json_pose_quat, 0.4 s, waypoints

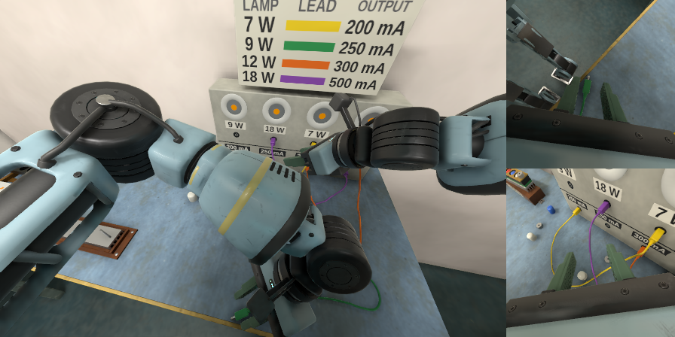R 525 -108 182, 59 46 -66, 62 -79 0, 49. L 248 15 60, -21 58 -79, 94 34 0, 33. Base. Head 0 46. Camera 211 0 462, 70 0 -72, 0 -100 0
{"right": {"position": [0.525, -0.108, 0.182], "rotation": [0.134, -0.862, -0.297, -0.388], "gripper": 0.049}, "left": {"position": [0.248, 0.015, 0.060], "rotation": [0.266, -0.545, -0.773, -0.185], "gripper": 0.033}, "base": [0.000, 0.000, 0.000], "head": [0.001, 0.798]}

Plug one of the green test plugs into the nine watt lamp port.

{"right": {"position": [0.524, -0.108, 0.182]}, "left": {"position": [0.244, 0.017, 0.012], "rotation": [0.265, -0.548, -0.771, -0.186], "gripper": 0.027}}
